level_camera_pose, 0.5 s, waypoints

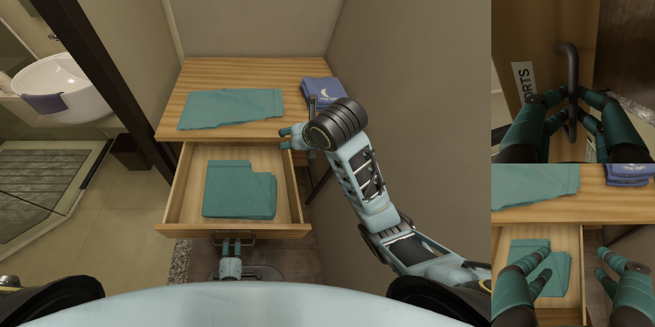R 150 383 347, 0 82 58, 100 0 0, 65, tips 19 -41 131, 19 41 131, -19 41 131, -19 -41 131. L -44 648 122, 0 50 87, 0 87 -50, 0, tips 19 2 129, 19 -5 130, -19 -4 130, -19 3 130. Base. Head 0 55. Camera 693, 0 82 57, 100 0 0
R537596337500582558600500500065t500500500i500500500m500500500r500500500 L489662281500550587500587450000t500500500i500500500m500500500r500500500 B500500500 E500500

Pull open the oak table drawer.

R537596336500582558600500500066i500501500 L489662278500550586500586450000t499473480i500540462m500539464r500460461
